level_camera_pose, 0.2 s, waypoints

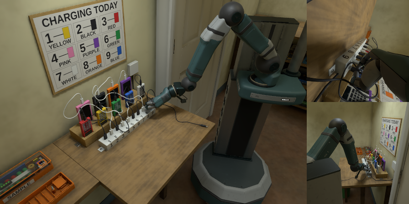R -33 690 938, -76 48 45, -50 1 -86, 4, tips 18 32 107, 18 57 110, 6 45 64. Base. Camera 749, 0 59 81, 100 0 0
R492672484424548545450501414004t500500500i500500500m500500500 B500500500

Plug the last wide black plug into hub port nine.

R492673484424548545449501414000t500504497i502493496
